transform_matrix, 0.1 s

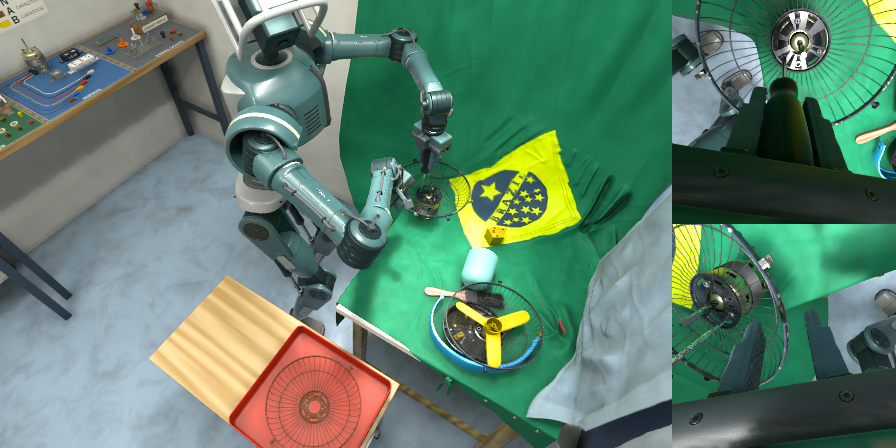R 382 -61 896, 28 30 -91, -62 -67 -41, 35. L 449 43 972, 0 -1 -100, 70 -71 0, 29. Base. Camera 328 -888 1820, -11 61 -78, 99 14 -4
right matrix: 0.737 -0.616 0.279 0.382 -0.676 -0.672 0.302 -0.061 0.001 -0.411 -0.912 0.896; gripper: 0.035
left matrix: 0.711 0.703 0.000 0.449 0.703 -0.711 -0.006 0.043 -0.005 0.005 -1.000 0.972; gripper: 0.029
base: 0.000 0.000 0.000

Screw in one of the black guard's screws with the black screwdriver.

right matrix: 0.737 -0.616 0.278 0.383 -0.676 -0.672 0.302 -0.061 0.001 -0.411 -0.912 0.896
left matrix: 0.965 0.261 -0.003 0.449 0.261 -0.965 -0.006 0.043 -0.005 0.005 -1.000 0.969; gripper: 0.000
